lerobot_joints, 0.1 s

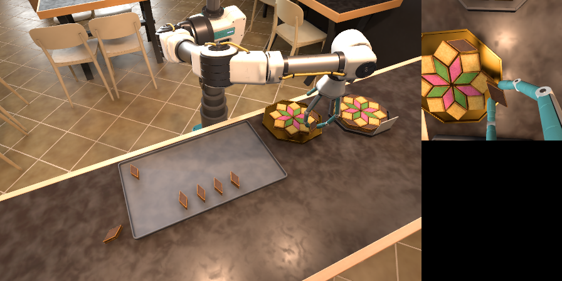R joints 114 2 -96 68 -74 95 -84, 550 133 72, -3 -5 -100, 85 -52 0, 105, tips 0 -138 177, 17 10 202, -17 9 201. Torso joints 240. Base. Camera 950 -452 721, -59 26 -77, 44 90 -4
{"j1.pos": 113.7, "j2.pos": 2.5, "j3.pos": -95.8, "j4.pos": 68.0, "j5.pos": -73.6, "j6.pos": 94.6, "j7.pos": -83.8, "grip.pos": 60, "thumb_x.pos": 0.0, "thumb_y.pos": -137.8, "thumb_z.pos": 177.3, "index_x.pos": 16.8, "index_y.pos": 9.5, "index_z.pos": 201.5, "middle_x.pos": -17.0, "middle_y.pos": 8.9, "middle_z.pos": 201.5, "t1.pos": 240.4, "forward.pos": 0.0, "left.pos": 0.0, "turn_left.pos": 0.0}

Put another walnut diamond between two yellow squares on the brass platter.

{"j1.pos": 112.9, "j2.pos": -3.4, "j3.pos": -97.3, "j4.pos": 63.2, "j5.pos": -72.5, "j6.pos": 92.3, "j7.pos": -75.0, "grip.pos": 51, "thumb_x.pos": 0.0, "thumb_y.pos": -137.0, "thumb_z.pos": 177.7, "index_x.pos": 14.2, "index_y.pos": 8.4, "index_z.pos": 201.5, "middle_x.pos": -14.4, "middle_y.pos": 7.8, "middle_z.pos": 200.7, "t1.pos": 240.0, "forward.pos": 0.1, "left.pos": 0.0, "turn_left.pos": 0.0}
